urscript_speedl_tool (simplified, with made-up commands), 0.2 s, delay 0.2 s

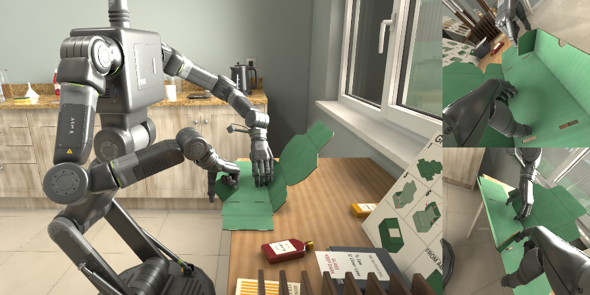R -2 404 858, 8 100 6, 75 -10 65, 54, tips 15 -4 124, 20 90 124, 5 40 64, -10 37 58, -27 36 54. L 117 439 1037, 1 100 0, -2 0 100, 75, tips 18 -1 125, 21 -91 125, 5 -90 124, -12 -93 122, -28 -94 107. Base. Camera 1216, -1 29 96, 100 3 0

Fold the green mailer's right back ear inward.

right: speedl(in_tool([-0.108, 0.009, 0.004, 0.01, -0.04, 0.17]), a=5)
right: rq_move(114)
right: set_thumb([0.000, 0.000, 0.000])
right: set_index([0.000, -0.016, 0.003])
right: set_middle([0.000, 0.000, 0.000])
right: set_ring([0.000, 0.000, 0.000])
right: set_little([0.000, 0.000, 0.000])
left: speedl(in_tool([-0.002, -0.001, 0.001, 0.00, 0.00, 0.00]), a=5)
left: rq_move(59)
left: set_thumb([0.000, 0.000, 0.000])
left: set_index([0.000, 0.000, 0.000])
left: set_middle([0.000, 0.000, 0.000])
left: set_ring([0.000, 0.000, 0.000])
left: set_little([0.000, 0.000, 0.000])
set_base([0.000, 0.000, 0.00])
